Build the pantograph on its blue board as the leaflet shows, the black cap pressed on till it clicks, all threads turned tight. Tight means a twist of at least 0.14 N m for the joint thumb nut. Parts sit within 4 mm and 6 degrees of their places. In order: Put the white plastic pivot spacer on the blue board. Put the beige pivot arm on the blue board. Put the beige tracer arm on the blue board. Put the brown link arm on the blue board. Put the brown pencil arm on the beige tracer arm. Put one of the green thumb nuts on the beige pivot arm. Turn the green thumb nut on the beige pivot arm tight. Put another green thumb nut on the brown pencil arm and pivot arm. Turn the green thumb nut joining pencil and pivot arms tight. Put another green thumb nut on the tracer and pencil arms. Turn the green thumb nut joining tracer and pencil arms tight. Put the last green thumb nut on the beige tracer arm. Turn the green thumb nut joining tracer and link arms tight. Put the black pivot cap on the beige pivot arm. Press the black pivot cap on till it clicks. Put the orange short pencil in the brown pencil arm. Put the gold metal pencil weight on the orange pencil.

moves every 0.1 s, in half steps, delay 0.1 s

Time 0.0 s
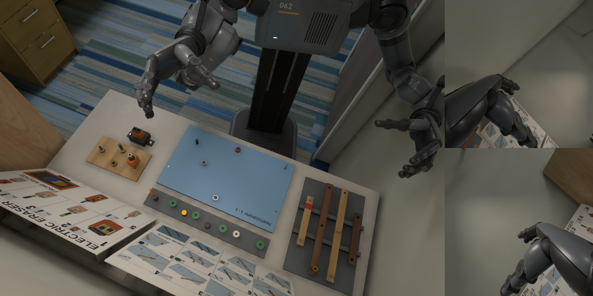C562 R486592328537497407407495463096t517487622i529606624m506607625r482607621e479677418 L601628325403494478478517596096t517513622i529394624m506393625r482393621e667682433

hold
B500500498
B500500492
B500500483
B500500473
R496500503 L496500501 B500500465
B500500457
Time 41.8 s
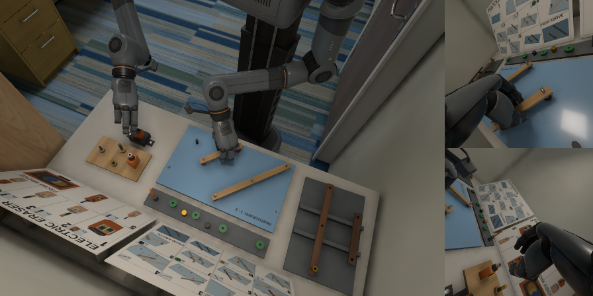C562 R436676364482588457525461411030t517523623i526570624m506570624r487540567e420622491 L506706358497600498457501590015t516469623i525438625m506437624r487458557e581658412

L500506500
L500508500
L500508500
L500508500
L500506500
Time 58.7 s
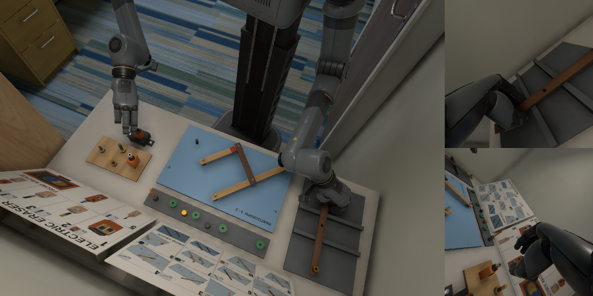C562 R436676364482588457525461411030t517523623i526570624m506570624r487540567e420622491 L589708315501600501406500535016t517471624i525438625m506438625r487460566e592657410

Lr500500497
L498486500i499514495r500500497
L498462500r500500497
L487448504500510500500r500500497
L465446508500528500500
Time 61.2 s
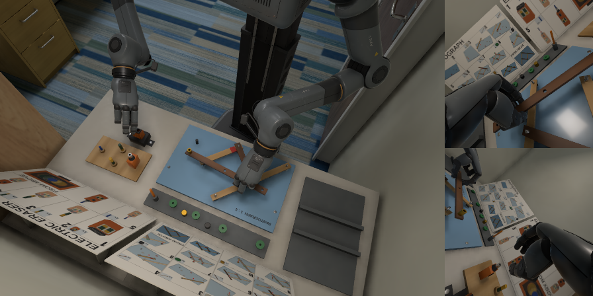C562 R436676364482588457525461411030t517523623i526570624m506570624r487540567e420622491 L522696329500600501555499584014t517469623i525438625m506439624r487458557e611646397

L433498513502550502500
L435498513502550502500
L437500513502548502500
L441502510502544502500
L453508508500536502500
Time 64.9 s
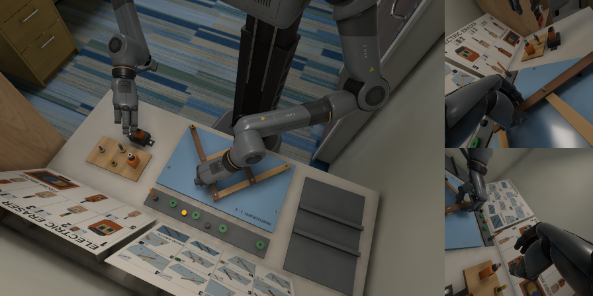C562 R436676364482588457525461411030t517523623i526570624m506570624r487540567e420622491 L496706335497600504595502530014t517469623i525438625m506438624r486457556e602643374

Lt504475491i499516494
Lt502486496i499509497m500506498
L500500500500498500500t500499500i500501500m500501500
Lt500501500i500499500m500499500
L500500500500500500500t500501500i500498500m500498500
L500498500t500501500i500498500m500498500
L500496500t500502500i500498500m500498500
L500490500t500506500i501494500m500495500r500501503
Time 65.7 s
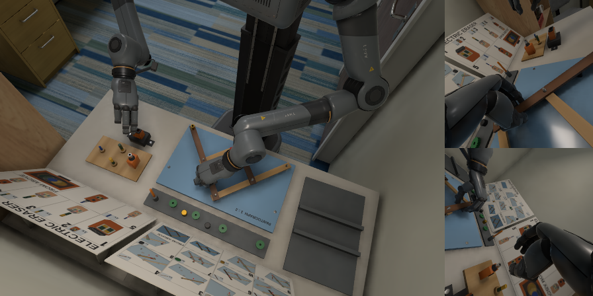C562 R436676364482588457525461411030t517523623i526570624m506570624r487540567e420622491 L496706335497600504595502531019t517472624i525436625m506436625r486457556e602643375

L500478500t500505500r500501505
L505466493500498500500t500502500r500501505
L515456481500492500500r500501505
L532460460500482500500i500500499m500499500r500501505
L554478434500470498500r500501504
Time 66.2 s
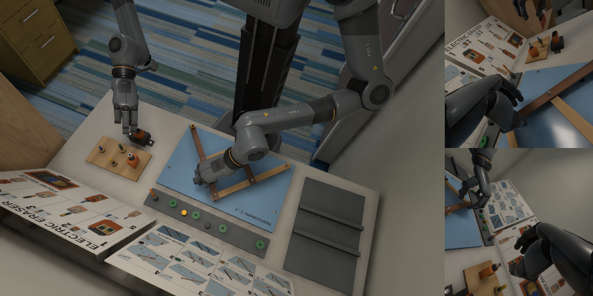C562 R436676364482588457525461411030t517523623i526570624m506570624r487540567e420622491 L498699333496600503594502533029t517476624i526430625m506431625r487458562e604641374

L567492417499462496500r500501503
L572498411499458496500
L574500410499458496500
L572500411497458496500
L570500413497458496500
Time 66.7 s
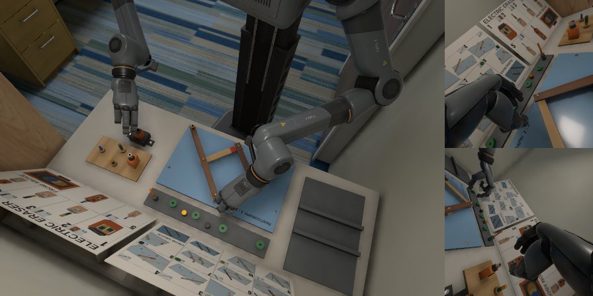C562 R436676364482588457525461411030t517523623i526570624m506570624r487540567e420622491 L515696311498600502578500563029t517476624i526430624m506430625r487460567e609639376

L570502413497460496500
L565506418497462496500
L557514431500466498500
L540522450500476498500
L520530474498488498500
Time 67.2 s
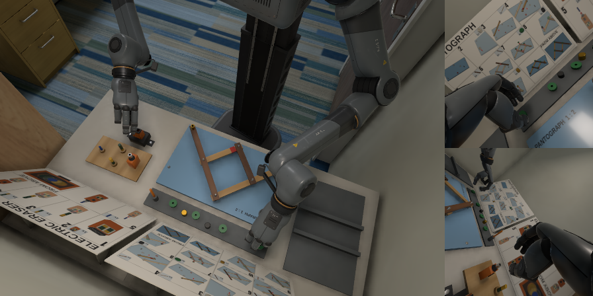C562 R436676364482588457525461411030t517523623i526570624m506570624r487540567e420622491 L533697289499600501550499587029t517476624i526430624m506430625r487460567e607640375

L505530493
hold
L498504502
hold
hold
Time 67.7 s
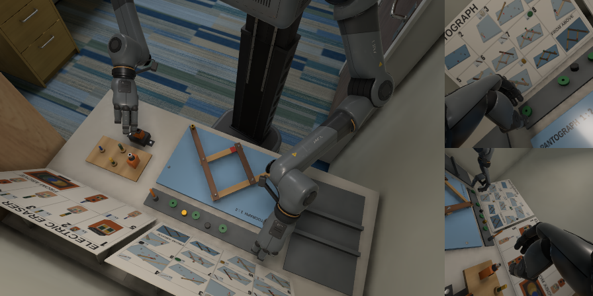C562 R436676364482588457525461411030t517523623i526570624m506570624r487540567e420622491 L536702286500600500545500589029t517476624i526430624m506430625r487460567e605642375

L497516494
L496534489
L496540490
L497534496
L500522502
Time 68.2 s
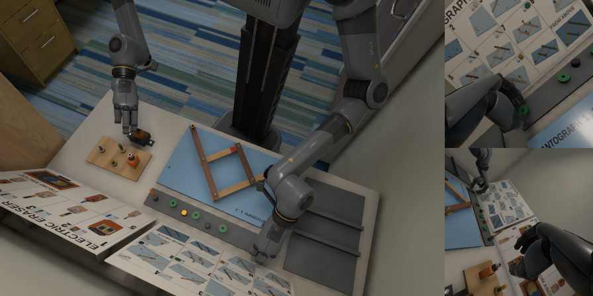C562 R436676364482588457525461411030t517523623i526570624m506570624r487540567e420622491 L535708285500600501545499589029t517476624i526430624m506430625r487460567e602643375

L500506502
hold
hold
Lt500497500i500501500m500503500
Lt500495500i500504500m500505500
Lm500505500
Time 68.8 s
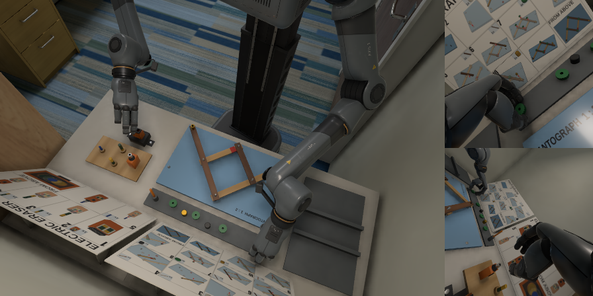C562 R436676364482588457525461411030t517523623i526570624m506570624r487540567e420622491 L535711285500600500545500589028t517476624i526430624m506431625r487460567e601644375

Lt500495500i500504500m500505500
Lt500495500i500504500m500505500
Lt500498500m500503500
Li500499500m500501499
Lt501492497i500502499m500504498r500500499
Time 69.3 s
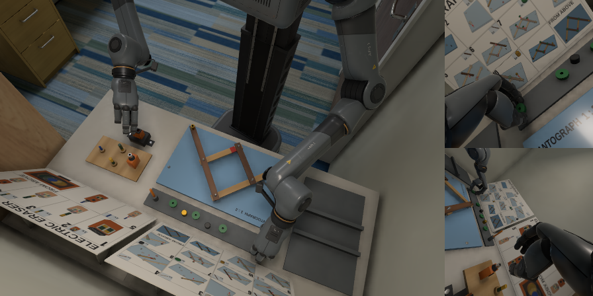C562 R436676364482588457525461411030t517523623i526570624m506570624r487540567e420622491 L535711285500600500545500589018t517471624i525436625m506437625r487460567e601644375

Lt501485495i500505498m500507497r500500497
Lt501482494i499508498m500509496
L500496500t501484495r500500497
L500472500r500500497
L499446504500498500500r500500497
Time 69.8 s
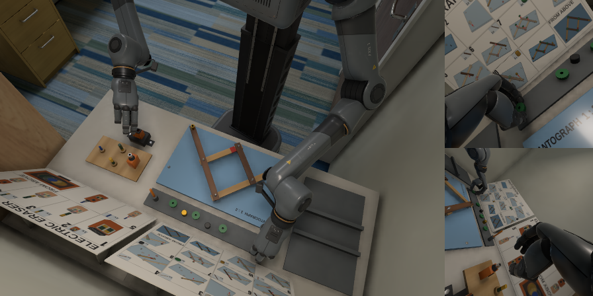C562 R436676364482588457525461411030t517523623i526570624m506570624r487540567e420622491 L535711285500600500545499589015t517469623i525436624m506438624r487460563e601644375

L497432527502480500500r500500497
L495434554502460500500
L493456578500444498500r500499497
L491482591500434498500e473542570
L490498595500430500500e461542570
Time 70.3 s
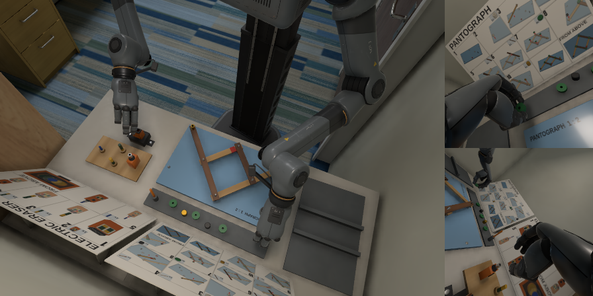C562 R436676364482588457525461411030t517523623i526570624m506570624r487540567e420622491 L535696295500600501521499598015t517469623i525436624m506438624r487460559e603647383

L492500593500430500500r500499499e453538567
L492500593500430498500e444534562
L490500593500430498500e439528557
L491502589502434498500
L491504579502442498500e451514535
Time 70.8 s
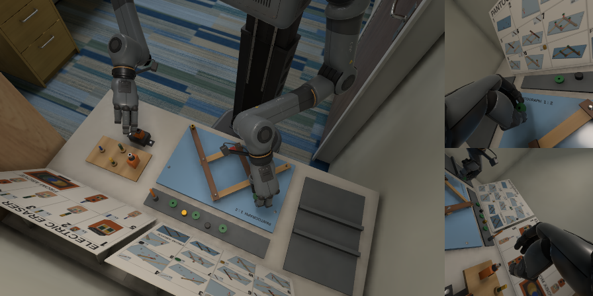C562 R436676364482588457525461411030t517523623i526570624m506570624r487540567e419622491 L533696320500600500458500591015t517469623i525436624m506438624r487458557e591656401

L492510558502456498500e474506513
L496514537502472498500e485502507
L499510518502486500500e491502506
hold
L498500502
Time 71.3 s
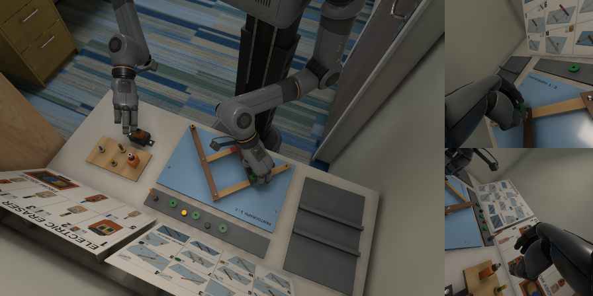C562 R436676364482588457525461411030t517523623i526570624m506570624r487540567e420622491 L531698334501600501429500570015t517469623i525436624m506438624r487458557e584658407

L498500500
hold
L498504500
L496506503
L498508502
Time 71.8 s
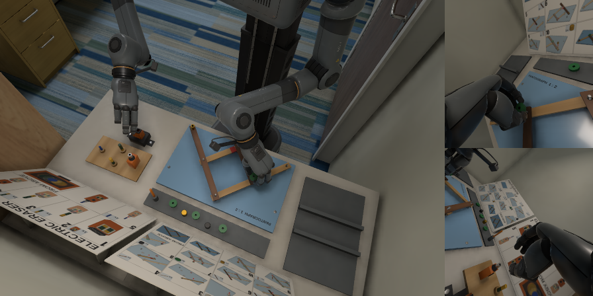C562 R436676364482588457525461411030t517523623i526570624m506570624r487540567e419622491 L531698334501600501429500570015t517469623i525436624m506438624r487458557e583658407

L500510500
L500512500
L500512500
L500510500
L500510500
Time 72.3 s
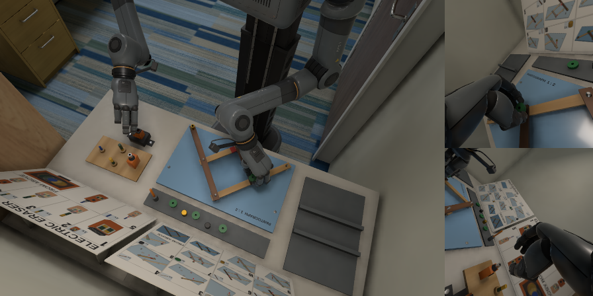C562 R436676364482588457525461411030t517523623i526570624m506570624r487540567e419622491 L531701334501600501429500570015t517469623i525436624m506438624r487458557e583658407

hold
L500502500
L500500500
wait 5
L498500500500510500500
L498498502500524500500
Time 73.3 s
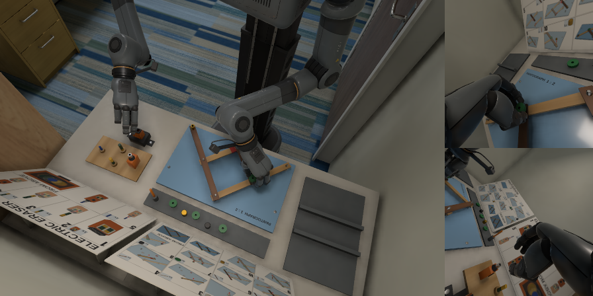C562 R436676364482588457525461411030t517523623i526570624m506570624r487540567e419622491 L531702334501600501429500570015t517469623i525436624m506438624r487458557e583658407

L500498502500538500500
L500500500500550500500
L500500500500564500500
L500498502500572502500e588466483
L500500502500576502500
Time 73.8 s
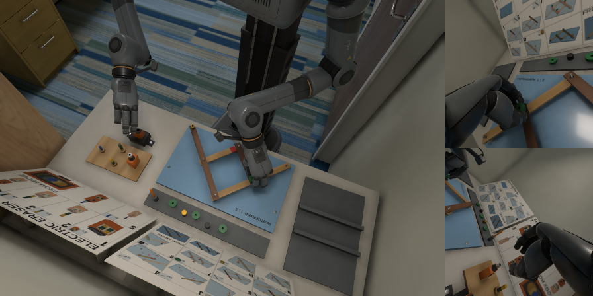C562 R436676364482588457525461411030t517523623i526570624m506570624r487540567e419622491 L531702334502600500462500592015t517469623i525436624m506438624r487458557e596655407

L502500500500578502500t500485496i499508497m500508497r500499499
L500498500500576502500
L500498500500576502500e573436453
L502498500500576502500
L502500500500576502500
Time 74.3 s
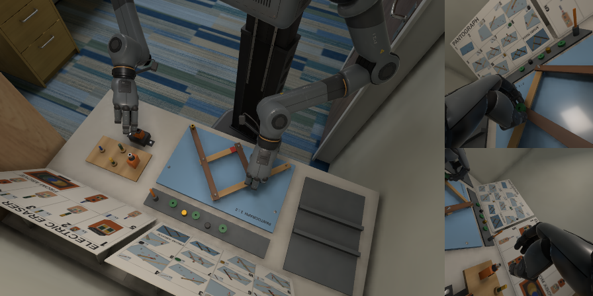C562 R436676364482588457525461411030t517523623i526570624m506570624r487540567e420622491 L531702334501600500532500595015t516469623i525437624m506438624r486457556e619641398

L500500500502578502500
L500498498502574500500
L502498498500554500500
L502500498500536502500
L500500500502528502500
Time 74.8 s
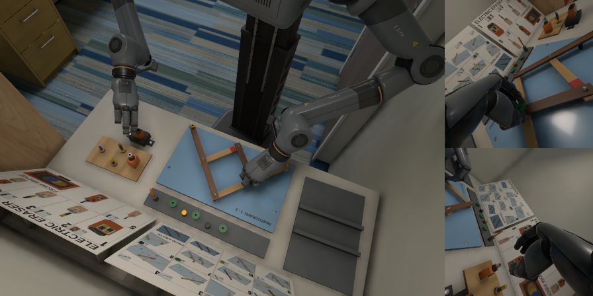C562 R436676364482588457525461411030t517523623i526570624m506570624r487540567e420622491 L531701334501600499584500555015t516469623i525437624m506438624r486457556e628621379

L500498502500496500500
hold
L500500502
hold
hold
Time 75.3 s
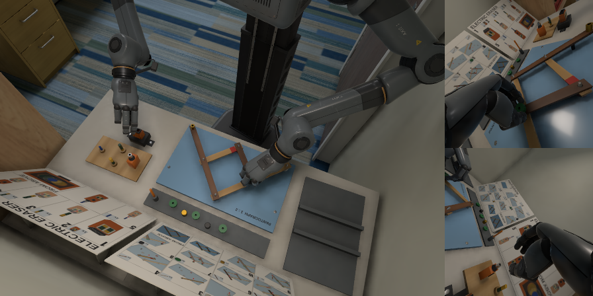C562 R436676364482588457525461411030t517523623i526570624m506570624r487540567e420622491 L531701334500600499586500551015t516469623i525437624m506438624r486457556e629619378

L498502498500510500500t503484495
L497502496502524500500t503482494i499508498m500509497
L497500496502538500500t503481494
L498502498500548500500i499509498
L498502498500552500500
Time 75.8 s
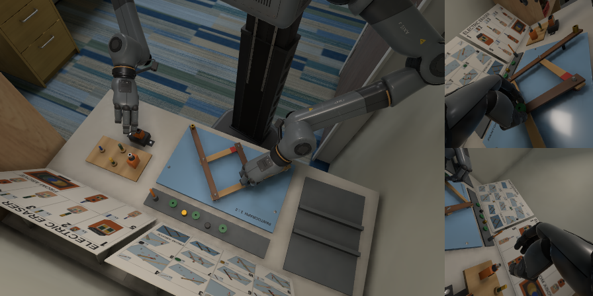C562 R436675364482588456525461411030t517523623i526570624m506570624r487540567e420622491 L531701334501600500593499536015t517469623i525437624m506439624r486457556e627613370

L498502500502552500500t501482494i499508497m500507497
L500502498502550500500t501483495i500507498
L502502498500548500500t501484495i500506498m500506498
L500500498500548500500
L498500500502552500500
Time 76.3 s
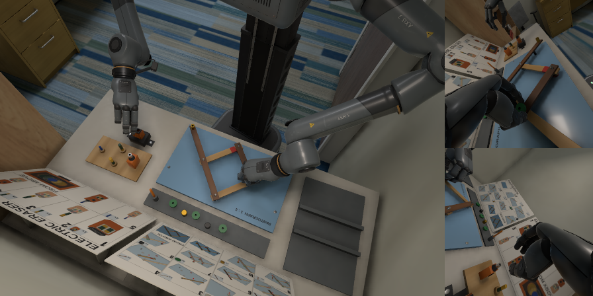C562 R436676364482588457525461411030t517523623i526570624m506570624r487540567e420622491 L530702334500600499599499490015t517470624i525437624m506439624r486457556e618596353

L498502500502562500500
L498500500502572500500
L498500500502576500500
L498502500502576500500
L498500500502576500500
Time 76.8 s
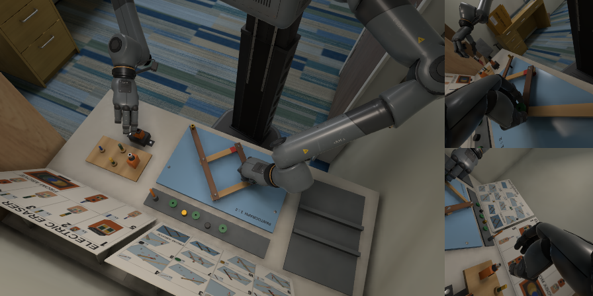C562 R436676364482588457525461411030t517523623i526570624m506570624r487540567e420622491 L530701334500600499577499436015t518469623i525436624m506439625r486457556e610600349

L498500500502576500500
L498502500500576500500
L498500500500576500500
L498500500500576498500
L498502500500572498500e448506483
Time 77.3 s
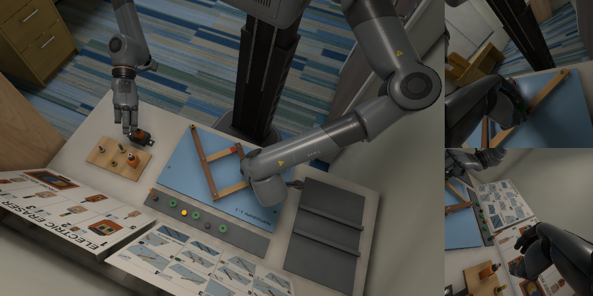C562 R436676364482588457525461411030t517523623i526570624m506570624r487540567e420622491 L530701334499600500518500402015t518469623i525436624m506438625r486457556e598607344

L498500500500544498500
L500500500500516500500
L500500502500504500500t499485496i499508498m500507497
Lt498490498i500506499m500505498
hold
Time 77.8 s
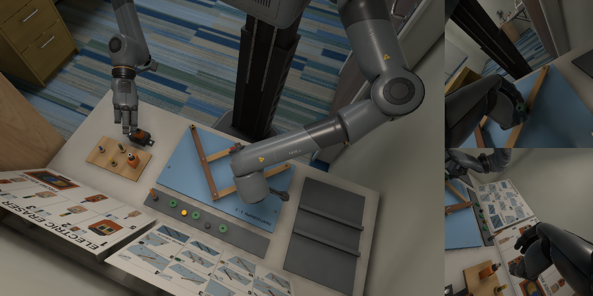C562 R436676364482588457525461411030t517523623i526570624m506570624r487540567e419622491 L530701334499600500484500401015t518469623i525436624m506438625r486457556e591608342

L500502500500498500500t500495499i500502499m500502499
L500502500500496500500t501499500i500499500m500501500
L500500500500492500500t501500500i500499500m500499500
L500500500500488500500t501501499i500498500m500498500
L500496500500474500500t500501499i500498500m500498500
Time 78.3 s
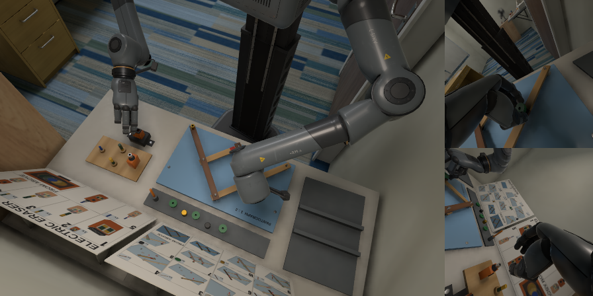C562 R436676364482588457525461411030t517523623i526570624m506570624r487540567e419622491 L530701334499600500487500401018t517471624i525435624m506437625r486457556e592608342

L500492500500452500500t500503500i500497500m500497500
L500492502500426500500t500505500i500495500m500494500r500502504
L500494502500404500500t500504500i500497500r500501505
L502496502500392500500t500502500i500499500r500500506
L502498500500388500500i500501500r500501506e568458529
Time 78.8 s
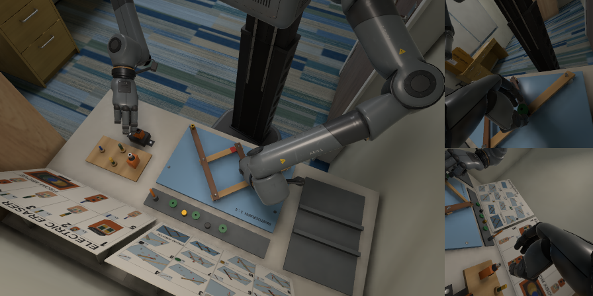C562 R436676364482588457525461411030t517523623i526570624m506570624r487540567e419622491 L530700334500600499541499409029t517476624i526430624m506431625r487459559e602605345

L500500500500400502500
L498500500498420502500r500501503
L500500502498434500500
L500500500500438500500m500501499r500500501
L500500502500444502500
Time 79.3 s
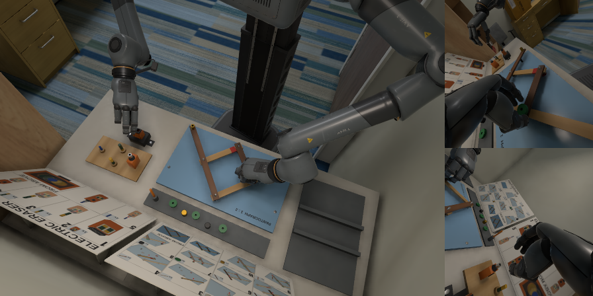C562 R436676364482588457525461411030t517523623i526570624m506570624r487540567e419622491 L530700333501600499595499469029t517476624i526431624m506430625r487460566e615596351

L499500504498450502500e534516533
L497500505498454502500
L497500505498454502500
L496500503498446500500
L498500500498430500500e536600593
